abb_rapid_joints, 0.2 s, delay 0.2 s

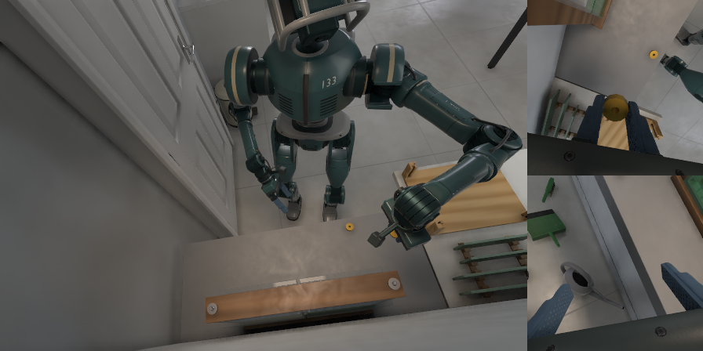R joints -27 18 -18 122 -145 51 -90, 292 -73 46, 42 60 -68, 83 5 56, 110. L joints 89 47 -72 95 -90 113 -15, 469 264 361, -7 9 -99, -88 -47 2, 27. Torso joints 485. Base. Camera 709 75 1076, -44 -22 -87, -18 97 -16
T_ROB_R: MoveAbsJ [-27.4,18.0,-18.0,121.7,-144.7,50.6,-90.4], vmax, fine, tool0;
T_ROB_R: g_MoveTo 110.0;
T_ROB_L: MoveAbsJ [88.7,47.4,-72.2,94.9,-90.1,113.0,-14.5], vmax, fine, tool0;
T_ROB_L: g_MoveTo 27.2;
Set_torso [484.9];
Set_base [0.0,0.0,0.0];

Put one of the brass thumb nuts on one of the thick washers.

T_ROB_R: MoveAbsJ [-27.4,18.0,-18.1,121.7,-144.8,50.7,-90.3], vmax, fine, tool0;
T_ROB_L: MoveAbsJ [110.1,37.5,-88.7,80.8,-76.9,113.3,-7.5], vmax, fine, tool0;
T_ROB_L: g_MoveTo 16.2;
